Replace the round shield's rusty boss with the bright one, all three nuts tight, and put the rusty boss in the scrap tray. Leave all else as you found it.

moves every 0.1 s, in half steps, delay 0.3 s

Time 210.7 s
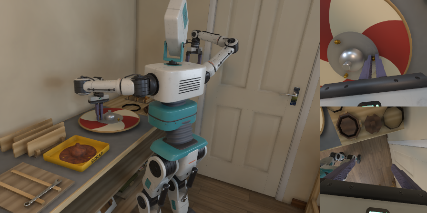C520 R565583688500600500574500567128e618529636 L402662609500600500409500458012e401582535

hold
hold
hold
hold
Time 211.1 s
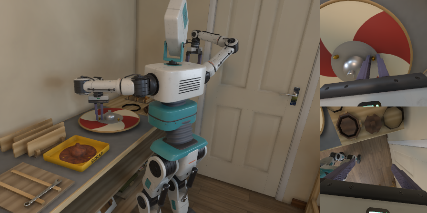C520 R565583688500600500574500567128e617529636 L401662609500600500403500477020e401582535

L500500500500452500500e500496498
L500500500500402500500
L500500500500384500500
L500502500500384500500
L500500500500384500500
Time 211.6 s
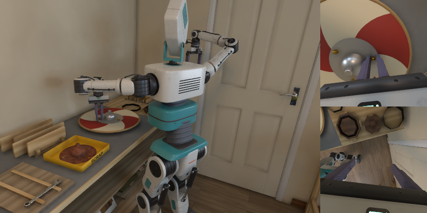C520 R565583688500600500574500567128e618529636 L401662609500600500417500444020e401582535

L500500500500384500500
L502500500500384500500e500496498
L500500500500384500500
L500500502500384500500
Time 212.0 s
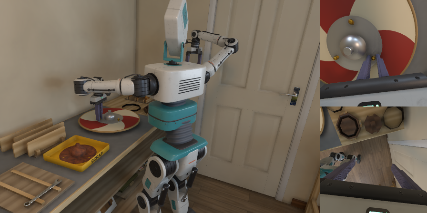C520 R565583688500600500574500567128e618529636 L401662609500600500489500401020e401583535

L500500500502384500500
L500500500502386500500
L500500500500384500500
L500500500500384500500
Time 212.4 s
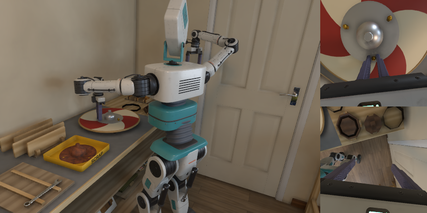C520 R565583688500600500574500567128e618529636 L401663609500600500561500421020e401583535

L500500500500384500500
L500500500500384500500
L500500500500384500500e500498500
L500500500500384500500
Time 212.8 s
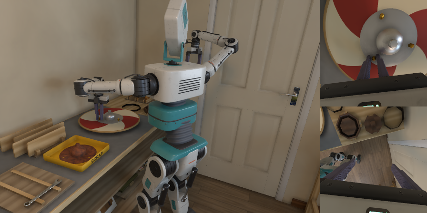C520 R565583688500600500574500567128e618529636 L401662609500600500600500495020e401584535

L500500500500384500500
L500500500500384500500
L500500500500384500500
L500500500500384500500
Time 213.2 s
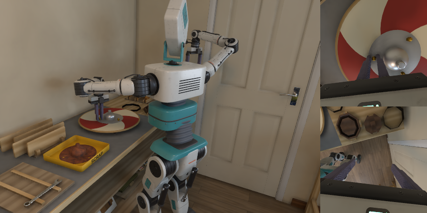C520 R565583688500600500574500567128e618529636 L401662609500600500568500574020e402585535

L500500500500384500500
L500500500500384500500
L500500500500392500480e500500500
L500502500500434500500
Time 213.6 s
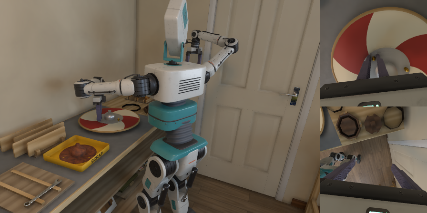C520 R565583688500600500574500567128e618529636 L401662609500600500487500599020e402586535

L500500500500476500500
hold
hold
hold
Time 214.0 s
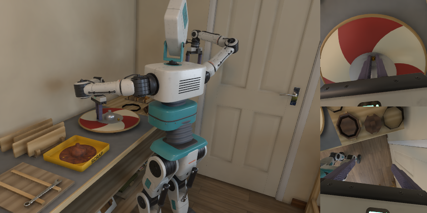C520 R565583688500600500574500567128e618529636 L401662609500600500431500572012e402587535

L500500500500550500500
L500500500500598500500
L500500500500614500500
L500500500500616500500
L500500500500616500500
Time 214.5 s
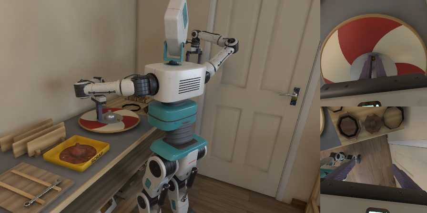C520 R565583688500600500574500567128e618529636 L401662609500600500442500582012e402587535

L500500500500616500500
L500500500500616500500
L500500500500616500500
L500500498500616500500e498488500
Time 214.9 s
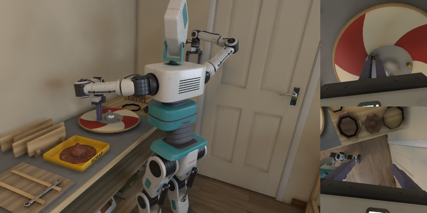C520 R565583688500600500574500567128e618529636 L401663609500600500535500594012e402586535

L500500498500616500500
L500500498500616500500
L500500498500616500500
L500500498500616500500
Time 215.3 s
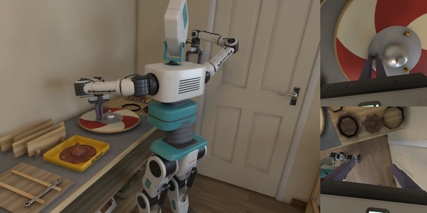C520 R565583688500600500574500567128e618529636 L401663609500600500594500533012e402584535

L498500499500616500500
L498500499500616500500
L498500499500614500500
L498500499500614500500
